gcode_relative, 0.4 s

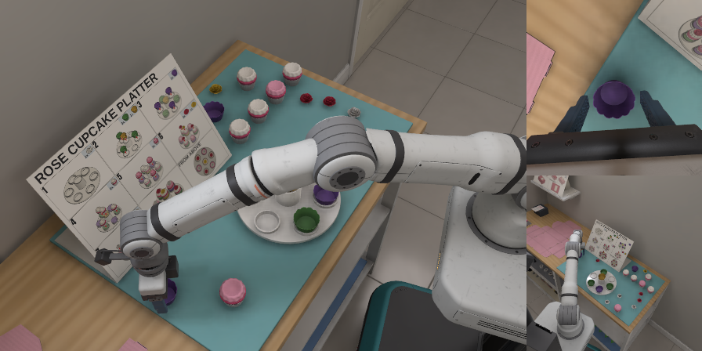R 695 336 43, 0 -1 -100, 41 -91 0, 73. Camera 325 736 1096, 20 -56 -80, -95 -32 -1

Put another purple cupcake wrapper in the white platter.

G91 G1 X0.2 Y0.1 Z-6.7
